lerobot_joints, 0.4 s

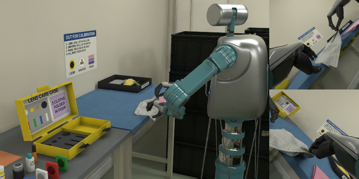R joints 36 44 -69 117 -28 -48 79, 495 -105 890, 55 19 -81, 76 27 59, 0, tips 13 50 120, 23 49 123, 3 57 125. L joints 54 46 -107 110 -58 -58 119, 461 109 848, 64 -29 -71, -65 29 -70, 34, tips 15 -22 124, 21 -72 125, 4 -72 125. Torso joints 326. Base. Camera -137 1763 1462, 38 -89 -26, -92 -40 1
{"right_j1.pos": 35.8, "right_j2.pos": 44.0, "right_j3.pos": -69.2, "right_j4.pos": 117.3, "right_j5.pos": -27.7, "right_j6.pos": -48.4, "right_j7.pos": 79.3, "right_grip.pos": 0, "right_thumb_x.pos": 13.5, "right_thumb_y.pos": 49.7, "right_thumb_z.pos": 120.2, "right_index_x.pos": 23.3, "right_index_y.pos": 48.6, "right_index_z.pos": 123.2, "right_middle_x.pos": 3.3, "right_middle_y.pos": 57.3, "right_middle_z.pos": 124.9, "left_j1.pos": 54.4, "left_j2.pos": 46.2, "left_j3.pos": -107.1, "left_j4.pos": 110.1, "left_j5.pos": -58.2, "left_j6.pos": -57.8, "left_j7.pos": 118.8, "left_grip.pos": 36, "left_thumb_x.pos": 15.2, "left_thumb_y.pos": -22.3, "left_thumb_z.pos": 124.3, "left_index_x.pos": 21.1, "left_index_y.pos": -71.6, "left_index_z.pos": 125.3, "left_middle_x.pos": 4.1, "left_middle_y.pos": -71.8, "left_middle_z.pos": 125.1, "t1.pos": 325.9, "forward.pos": 0.0, "left.pos": 0.0, "turn_left.pos": 0.0}

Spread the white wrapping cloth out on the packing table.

{"right_j1.pos": 39.9, "right_j2.pos": 44.0, "right_j3.pos": -69.6, "right_j4.pos": 120.4, "right_j5.pos": -19.8, "right_j6.pos": -53.8, "right_j7.pos": 74.9, "right_grip.pos": 0, "right_thumb_x.pos": 18.1, "right_thumb_y.pos": 65.2, "right_thumb_z.pos": 112.3, "right_index_x.pos": 19.9, "right_index_y.pos": 36.9, "right_index_z.pos": 117.1, "right_middle_x.pos": 4.3, "right_middle_y.pos": 48.1, "right_middle_z.pos": 120.6, "left_j1.pos": 54.4, "left_j2.pos": 46.3, "left_j3.pos": -107.1, "left_j4.pos": 110.2, "left_j5.pos": -58.1, "left_j6.pos": -57.8, "left_j7.pos": 118.7, "left_grip.pos": 36, "left_thumb_x.pos": 15.1, "left_thumb_y.pos": -22.5, "left_thumb_z.pos": 124.3, "left_index_x.pos": 21.1, "left_index_y.pos": -71.3, "left_index_z.pos": 124.5, "left_middle_x.pos": 4.4, "left_middle_y.pos": -72.5, "left_middle_z.pos": 125.2, "t1.pos": 325.3, "forward.pos": 0.0, "left.pos": -0.1, "turn_left.pos": 0.0}
